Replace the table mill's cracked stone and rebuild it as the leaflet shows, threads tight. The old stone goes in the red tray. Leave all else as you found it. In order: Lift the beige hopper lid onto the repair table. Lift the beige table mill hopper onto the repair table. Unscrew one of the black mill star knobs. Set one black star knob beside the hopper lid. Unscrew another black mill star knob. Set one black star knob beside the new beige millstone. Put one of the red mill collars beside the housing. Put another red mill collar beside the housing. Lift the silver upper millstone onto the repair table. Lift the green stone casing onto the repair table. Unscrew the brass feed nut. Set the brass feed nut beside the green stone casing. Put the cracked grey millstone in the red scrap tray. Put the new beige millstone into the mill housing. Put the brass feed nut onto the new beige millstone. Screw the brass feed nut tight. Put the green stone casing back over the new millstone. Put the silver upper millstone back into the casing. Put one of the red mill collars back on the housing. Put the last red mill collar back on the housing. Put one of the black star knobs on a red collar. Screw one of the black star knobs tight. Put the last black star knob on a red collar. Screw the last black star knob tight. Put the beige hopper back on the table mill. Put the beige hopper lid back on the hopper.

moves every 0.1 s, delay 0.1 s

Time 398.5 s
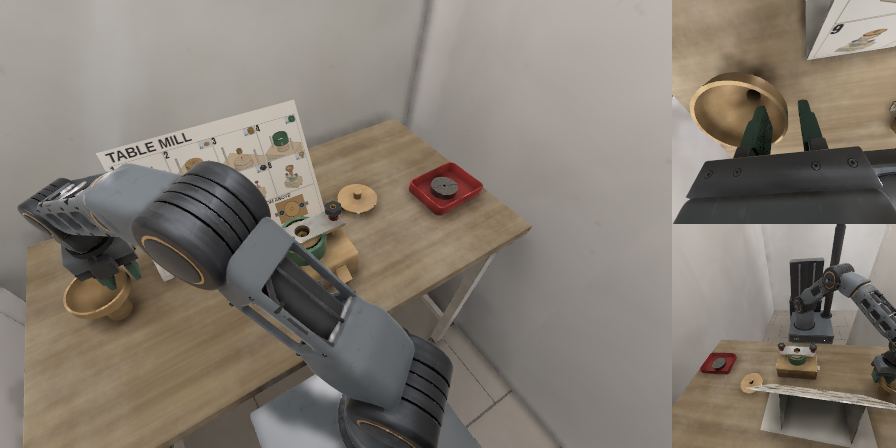C549 R396640336500600500585500553035e468559304

hold
hold
hold
R500500500500501500466
hold
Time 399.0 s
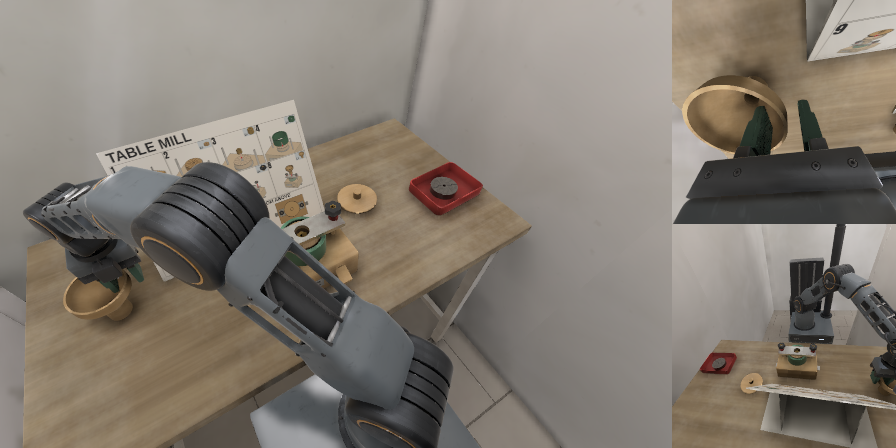C549 R396640336500600500585500552035e468559304

hold
hold
hold
hold
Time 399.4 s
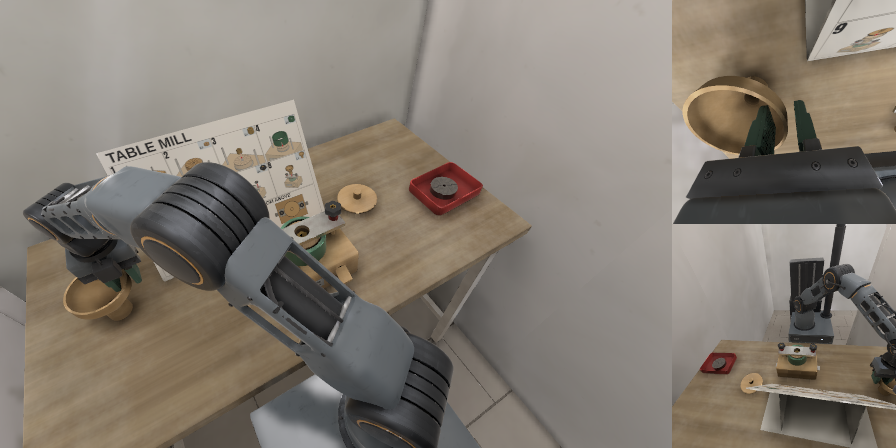C549 R396640336500600500586500552018e468559304

hold
hold
R500498501
R501491501
